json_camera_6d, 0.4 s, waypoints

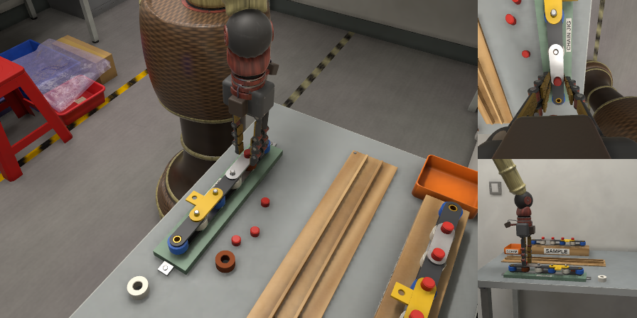R 20 -22 893, 1 70 72, -84 -38 39, 33. Base. Camera 1481, -1 -70 -72
{"arm": {"position": [0.020, -0.022, 0.893], "rotation": [-0.546, 0.607, -0.578, -0.838, -0.383, 0.389], "gripper": 0.033}, "base": [0.000, 0.000, 0.000]}

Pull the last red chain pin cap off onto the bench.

{"arm": {"position": [0.021, -0.022, 0.893], "rotation": [-0.546, 0.606, -0.579, -0.838, -0.383, 0.389], "gripper": 0.008}, "base": [0.000, 0.000, 0.000]}
